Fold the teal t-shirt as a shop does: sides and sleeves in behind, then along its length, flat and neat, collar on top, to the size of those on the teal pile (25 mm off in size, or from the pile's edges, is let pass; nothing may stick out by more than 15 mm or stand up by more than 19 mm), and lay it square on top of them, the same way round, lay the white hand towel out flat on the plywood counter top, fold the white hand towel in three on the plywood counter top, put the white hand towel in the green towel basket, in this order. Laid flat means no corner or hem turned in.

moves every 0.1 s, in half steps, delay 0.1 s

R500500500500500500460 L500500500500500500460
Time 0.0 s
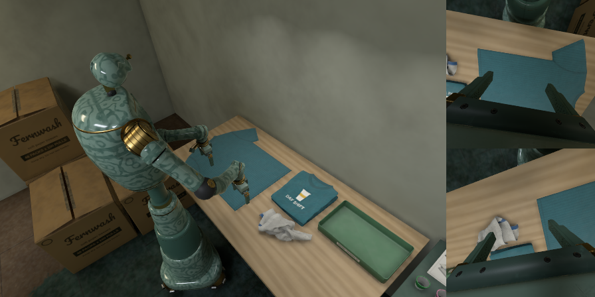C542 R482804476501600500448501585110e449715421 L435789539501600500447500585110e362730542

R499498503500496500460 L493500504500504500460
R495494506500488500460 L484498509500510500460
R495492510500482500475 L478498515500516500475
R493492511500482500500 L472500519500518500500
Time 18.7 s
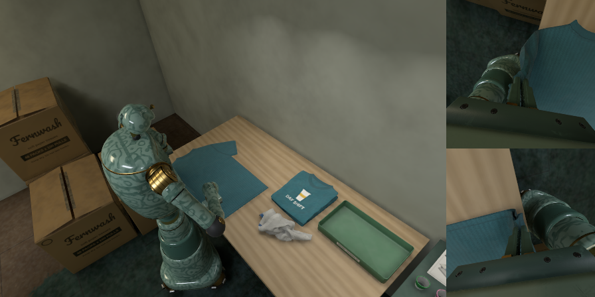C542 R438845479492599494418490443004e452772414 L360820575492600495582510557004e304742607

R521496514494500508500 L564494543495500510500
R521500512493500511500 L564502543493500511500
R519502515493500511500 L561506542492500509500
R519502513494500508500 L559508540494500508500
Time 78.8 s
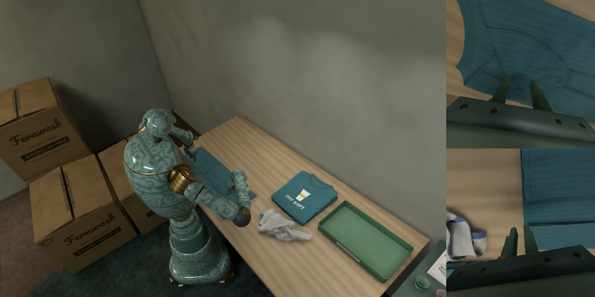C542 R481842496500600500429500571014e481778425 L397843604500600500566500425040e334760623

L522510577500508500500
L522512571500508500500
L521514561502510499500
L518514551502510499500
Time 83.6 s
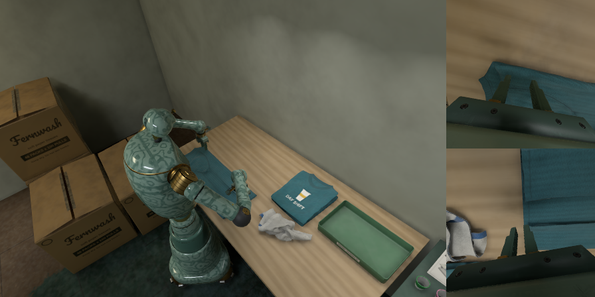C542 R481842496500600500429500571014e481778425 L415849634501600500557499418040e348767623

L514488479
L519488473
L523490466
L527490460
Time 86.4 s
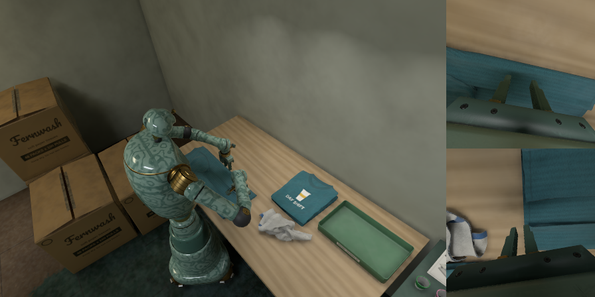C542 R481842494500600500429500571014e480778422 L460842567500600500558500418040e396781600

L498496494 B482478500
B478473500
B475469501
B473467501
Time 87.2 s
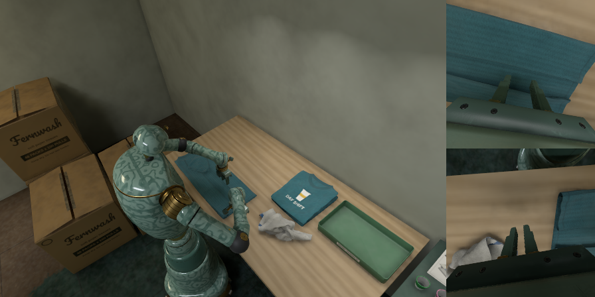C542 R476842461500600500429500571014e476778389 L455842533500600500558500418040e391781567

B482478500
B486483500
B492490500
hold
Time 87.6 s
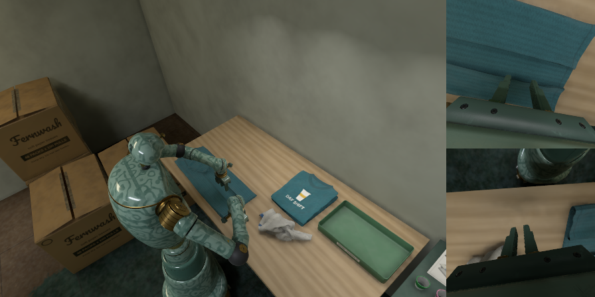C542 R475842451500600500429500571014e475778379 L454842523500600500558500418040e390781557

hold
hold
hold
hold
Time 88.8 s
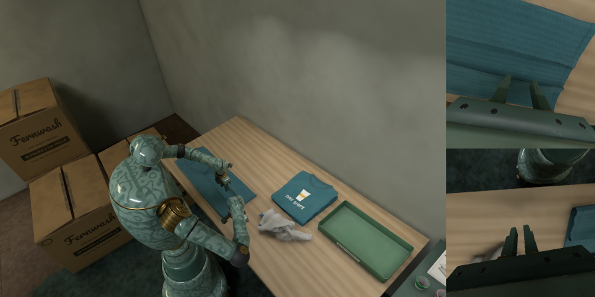C542 R475842451500600500429500571014e476780379 L454842524500600500558500418040e390784559

Re516520499 Le509520516
Re516520499 Le512520517
Re517520501 Le512518517
Re517520501 Le514518517
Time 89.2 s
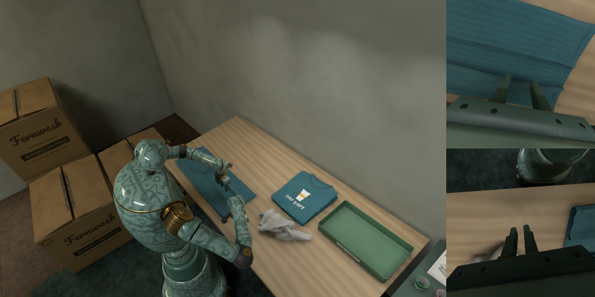C542 R475842451500600500429500571014e480785379 L454842524501600500558500418040e393788563

Re515518502 L500500500e511516515
Re513516502 Le510514512
R500500500e509512501 L500500500e509512508
Re507508502 Le506508505
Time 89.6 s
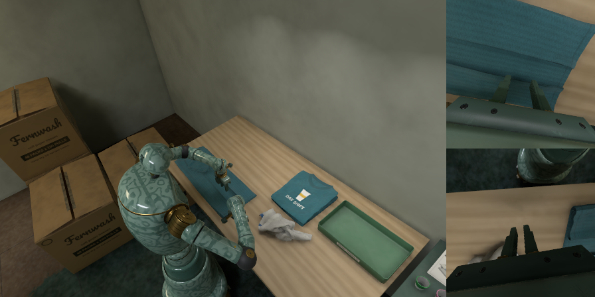C542 R475842451500600500429500571014e483788379 L454842524500600500558500418040e395791566

hold
R497502499
hold
hold
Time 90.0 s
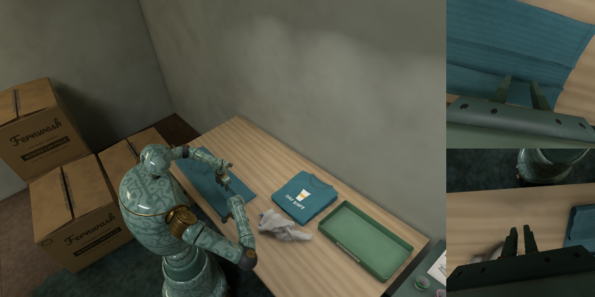C542 R475842451500600500429500571014e483789379 L454842524500600500558500418040e395792566

R500500500
R499500503500500500524 L500500500500500500497
R491502513500502500500 L513504496
R482506529500504500500 L529508491
R476510543500506500500 L545510488
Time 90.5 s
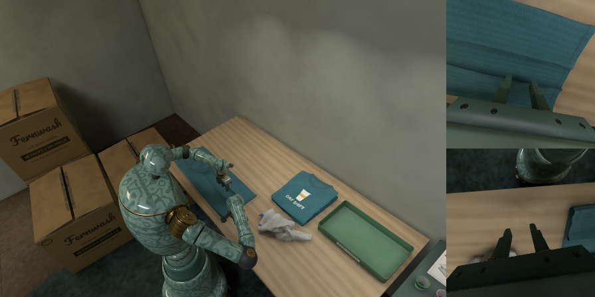C542 R473843454500600500430500572038e484790383 L457843523500600500558500418037e397792564

R468512554500508500500 L554512485
R465514561500508500500 L561514481
R461514569500510500500 L567514481
R461514569500510500500 L569516481499502498500
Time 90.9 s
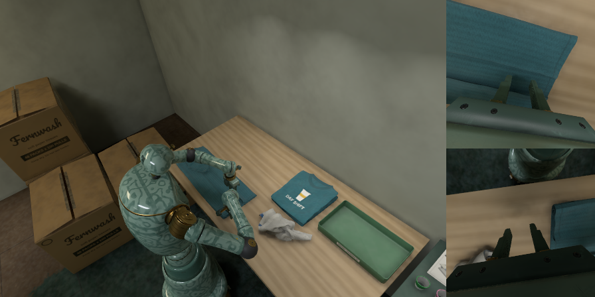C542 R465846468500600500436500576038e485795399 L470846519499600500558500418037e407793554

R460514567500510500500e488526575 L569516481
R461514564502510499500 L566514482
R465514561502508499500 L562512483
R470510551503506501500 L554510485
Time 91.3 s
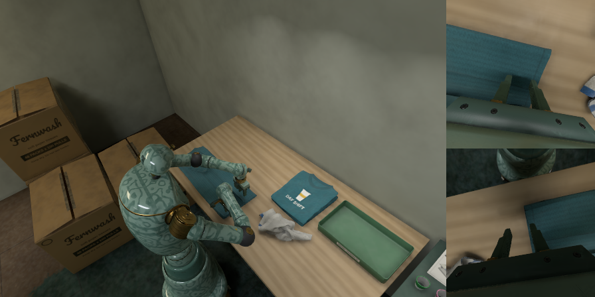C542 R457849482500600499441501581038e482799415 L485850515499600499557500418037e417791540

R475508541501506502500 L545508488502502499500
R484506524500504500500 L527504494
L510500497501500497500
R498498501
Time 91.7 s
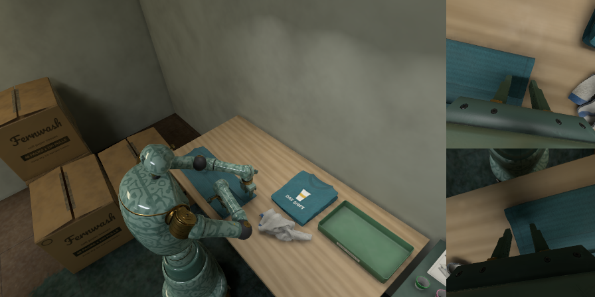C542 R454851488500600499444500583038e480800421 L491851513499600500556500417037e422788532

hold
R500500500
R500506500 L498504501
R499512503 L497510503
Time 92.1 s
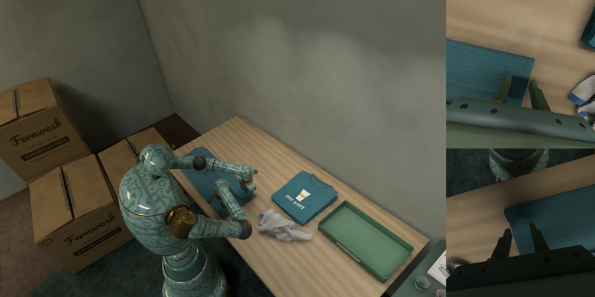C542 R454851488500600500444500583038e480801421 L491851513500600500556500417037e421789533

R497516503 L497516503
R497520503 L497520503
R497522503502500499500 L497522503
R497522503 L495522504
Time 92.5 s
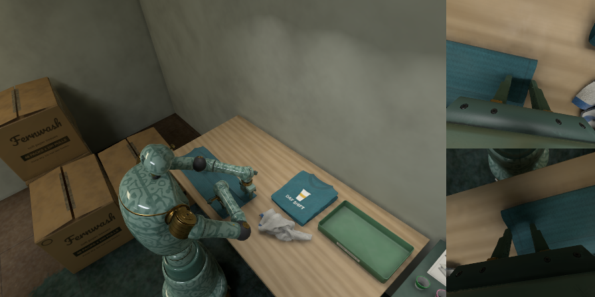C542 R454856489500600500444500583038e478803421 L490856514500600500556500417037e421790532

R497520503 L497518503
R497516503 L497514503
L498508501
hold
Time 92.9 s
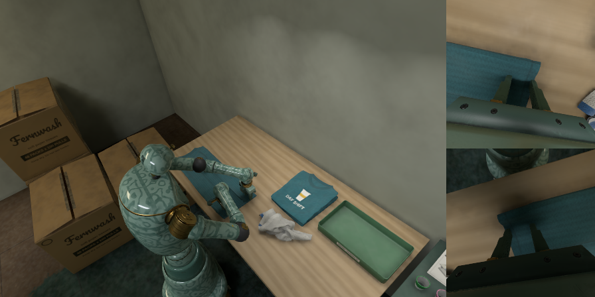C542 R453859490500600500444500583038e476805421 L490858515500600500556500417037e420791531

R500502500 L498504501500500500500
hold
R500502500500500500497 L498504501500500500497
hold
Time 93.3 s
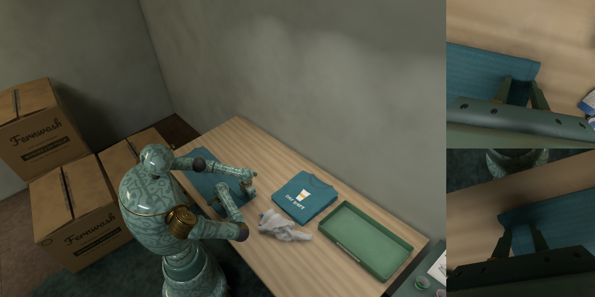C542 R453859490500600500444500583035e476805421 L490858515501600500556499417037e420792532

R500502500500500500497
hold
R500502500500500500497
hold
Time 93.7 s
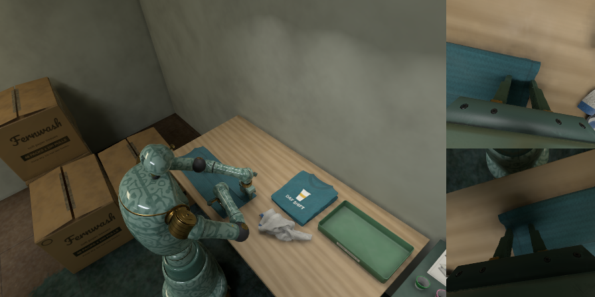C542 R453859490500600500444500583030e476805421 L490858515501600500556499417035e420792532

R499502498501500502497 L498504501501500502497
hold
R500502500500500500497 L499504503500500500497
hold
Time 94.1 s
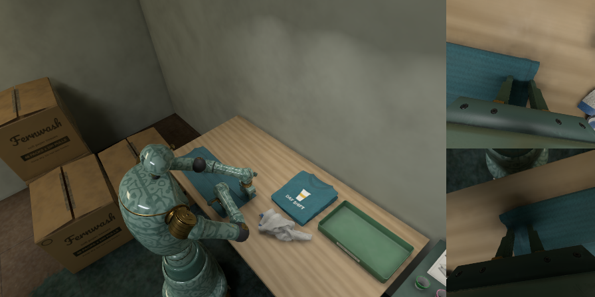C542 R453859490500600501443500583025e476805421 L490858515501600500556499417030e420792532

R498502501500500500497 L498504501500500500497
L498504501
R499502498500500500497 L498504501501500502497
Re495508497
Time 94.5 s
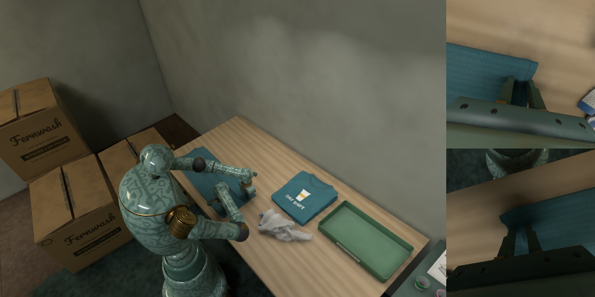C542 R453859490500600501443500582020e476805421 L490858515501600499556499417025e420792532

R500502500500500500497 L499504503500500500497
hold
R500502500500500500497 L496504501501500502497
hold
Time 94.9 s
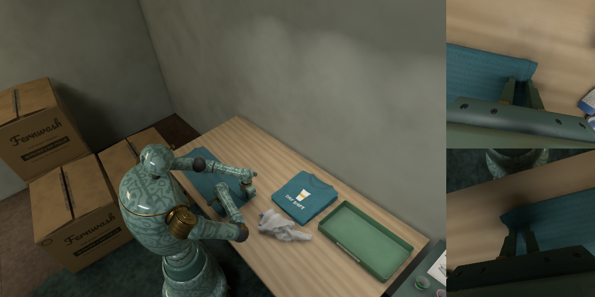C542 R453859490500600501443500582015e476806421 L490858515501600499556499417020e420792532

R500502500500500500497 L498504501502500499497
hold
R500502500500500500497 L499504503501498502497
hold
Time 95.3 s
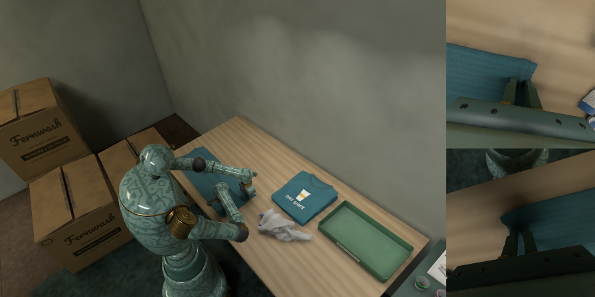C542 R453859490501600501443500582010e476806421 L490859515501600500556500417016e420792532

R500502500501500502497 L498504501500500500497
hold
R502502499500500500497 L499504503500500500497
hold
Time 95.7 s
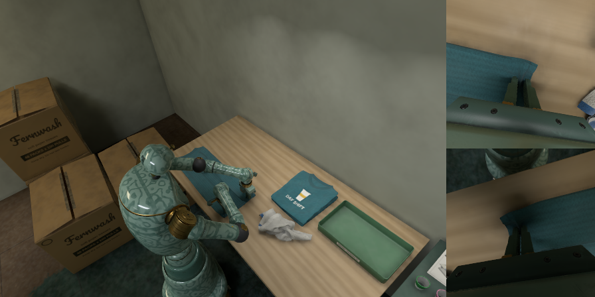C542 R453859490500600501443499582002e476806421 L490859515501600500556499417012e420792532

L498504501501500502497
hold
L498504501500500500497
R499500498500500500507
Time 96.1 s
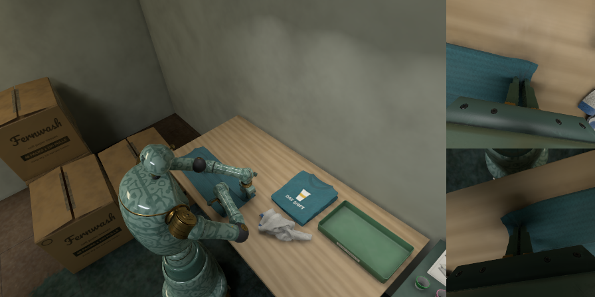C542 R453859490500600501443499582002e476806421 L490859515501600500556499417006e420792532

hold
R502502499
hold
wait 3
R497492503 L495494506
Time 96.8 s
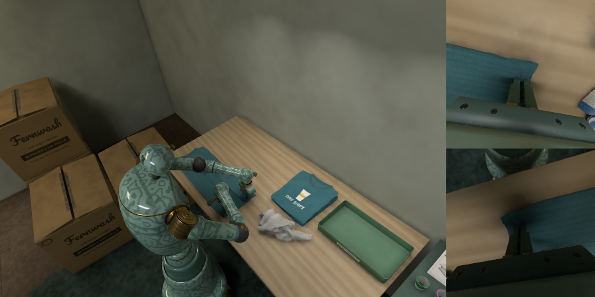C542 R453859490500600501443499582003e476806421 L490859515501600500556499417006e420792532

R494484508497502499500 L492486509
R493476513 L491476511
R490470514 L491470513501500502500
R490468514 L490468514
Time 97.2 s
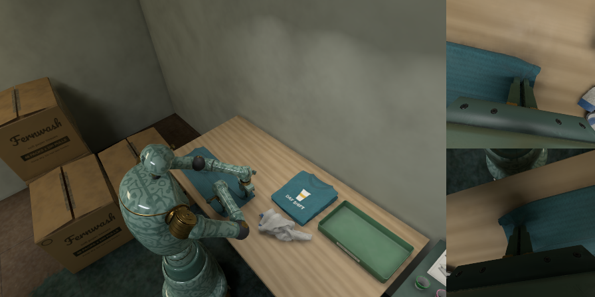C542 R452854492500600500444500583003e477803425 L488854517500600500556500417005e419791536

R489468512 L490470514
R491472511 L491474513
R492480509498500501500 L492478509
R495488506 L495488504
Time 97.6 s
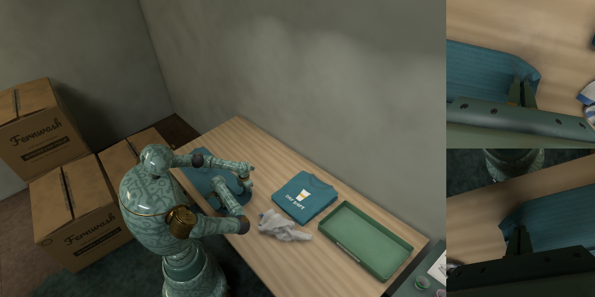C542 R450849495500600500444501583003e478800429 L486848520500600500556500417005e417790541

L498496501
hold
hold
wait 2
R502506493 L507506496
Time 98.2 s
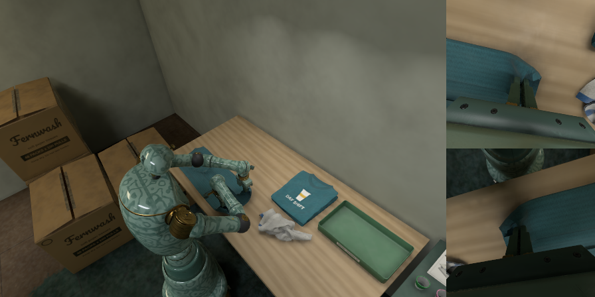C542 R450848495500600499444501583003e479799430 L486848520500600500556500417005e417790541

R502512485 L512512492
R503518482 L515518487500498500500
R505522482 L515520487
R505522484502500499500 L513522488
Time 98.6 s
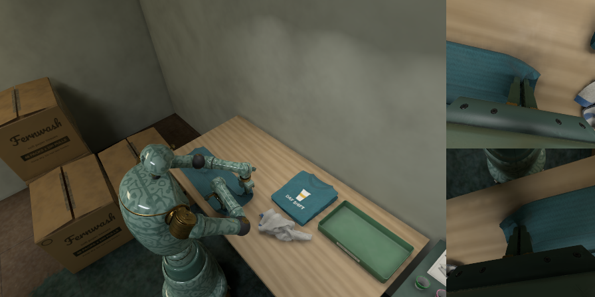C542 R450852491500600499444501583003e478802426 L489852518499600500557500418005e420790536

R504522484502498499500 L509520489
R505520488e490518482 L505520490
R505518494 L501518491
R505516496 L498516494
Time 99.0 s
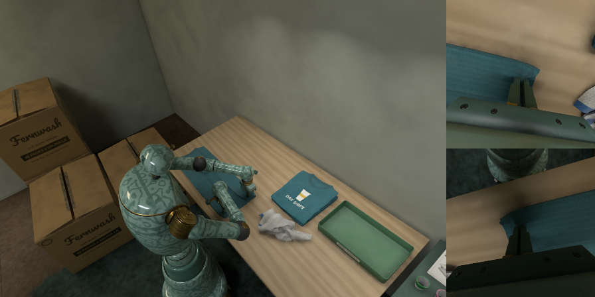C542 R452857489500600500443500582003e477805422 L491856516499600500557500418005e421790531

R506512498 L498510494
L499506496
hold
L498502501
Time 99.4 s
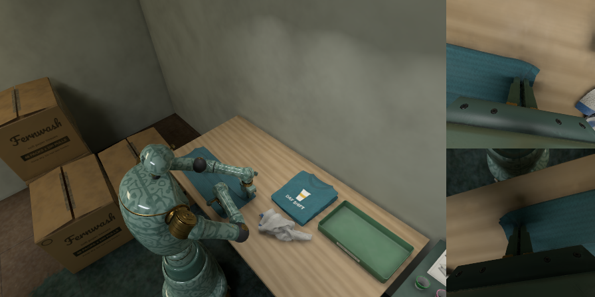C542 R452858489500600500443500582003e476806421 L491858515500600500557500418006e421791530

hold
R500500500500500500540 L498502501500500500540
R500500500500500500540 L498502501500500500540
R500500500500500500540 L498500501500500500528
R498498501500500500516
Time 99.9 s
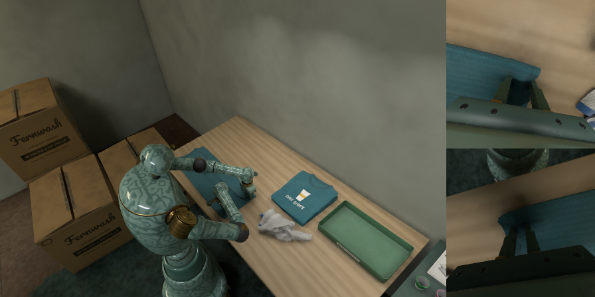C542 R452858489500600500443500582044e476806421 L491858515500600500557500418046e421791531

hold
hold
hold
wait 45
R501492496503500501500 L503492497503500501500
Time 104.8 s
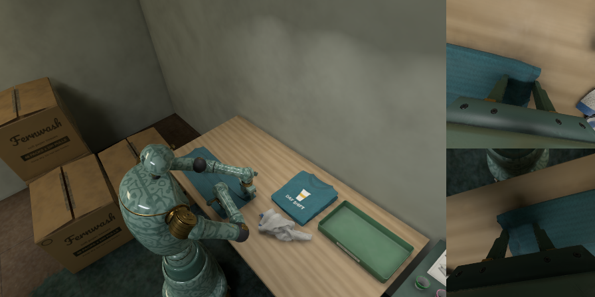C542 R452858489500600500443500582050e476806421 L491858515500600500557500418050e421791531

R503484491506500505500 L507484496505500503500
R504478486508500506500 L508478493508500504500
R504476486508502504500 L510476493508500504500
R503476489506502505500 L511476495508502504500
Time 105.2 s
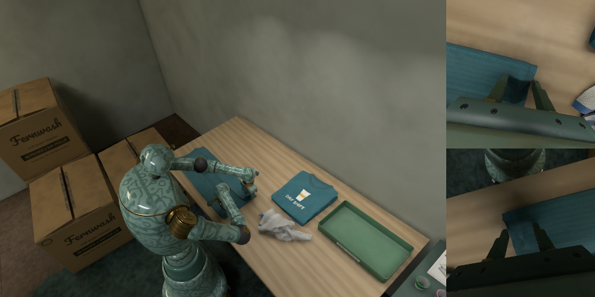C542 R453854486497600505444494583050e478804416 L493854514497600504557505418050e424787526

R503480491506500505500 L506480494508502504500
R502490493 L503488497
hold
hold
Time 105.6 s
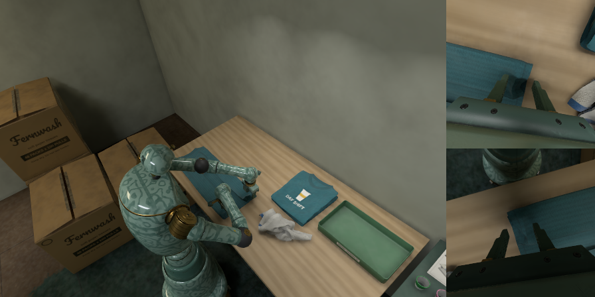C542 R454851485495600508444491582050e479803413 L494851513495600508556509418050e426785523

hold
R500506500500500500497 L499506498500500500497
R499512498 L499512498
R499518498 L497518499
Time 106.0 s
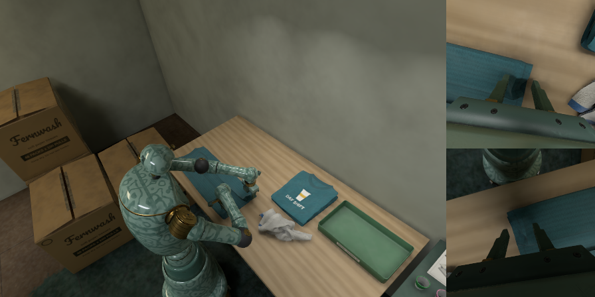C542 R454853485495600508444491582047e479804412 L494853513495600508556509418047e426785522

R499522498 L498520501
R499522498498500501500 L499522498
R499522498 L499520498499498498500
R499518498 L498518501
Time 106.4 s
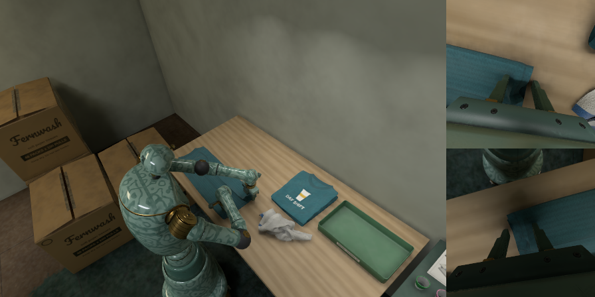C542 R454858485495600507444492583047e477806412 L493858513495600507556509418047e426786519

R497514499 L498514501
R499508498 L499508498
hold
R500502500
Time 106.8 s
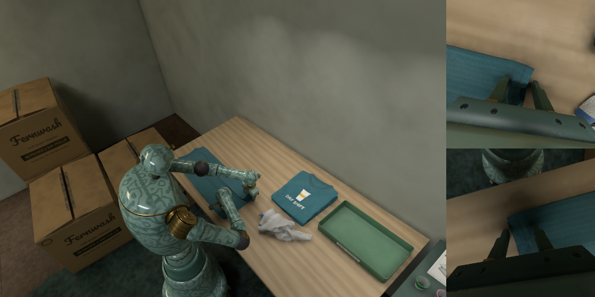C542 R454860484495600507444492582047e476807411 L493859513496600507557508418046e426786517

hold
R500502500500500500497 L499504498500500500497
L498504501
R499504503503500501497 L498504501501500502500
R497504505 L497504503503500501497
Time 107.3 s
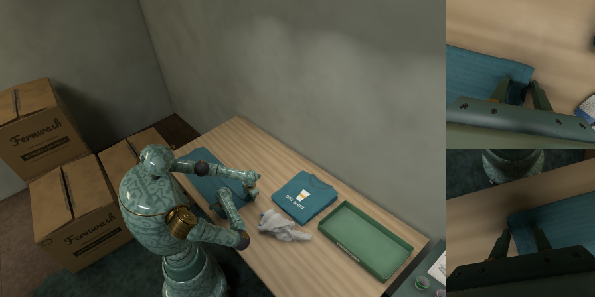C542 R454860484495600507444491583043e476807411 L493859513495600507556509418044e427785517

R495504506503500501497 L495504506503500501500
R496504508 L495504506501500502497
R496504508503498503497 L494504508503500503500
L494504508503500503497
